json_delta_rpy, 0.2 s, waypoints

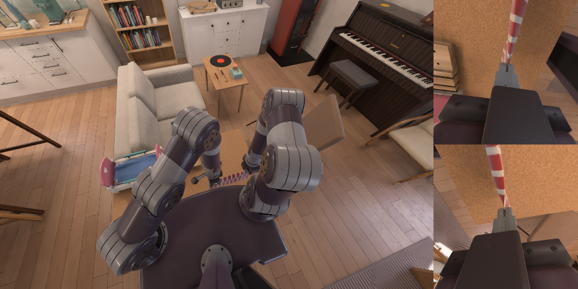R 243 -278 166, -1 0 -100, 100 0 -1, 2. L 246 -79 166, 0 1 -100, -100 1 0, 2. Base. Camera 7 -27 937, 50 -15 -85, -30 -95 0

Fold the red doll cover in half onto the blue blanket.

{"right": {"position": {"x": 0.1, "y": 0.5, "z": 0.2}, "rotation": {"roll": -0.1, "pitch": 0.0, "yaw": 0.0}, "grip": 0.01}, "left": {"position": {"x": 0.0, "y": 0.5, "z": 0.1}, "rotation": {"roll": -0.1, "pitch": 0.0, "yaw": 0.0}}, "base": {"forward": 0.9, "left": 53.7, "turn_left": 0.0}}
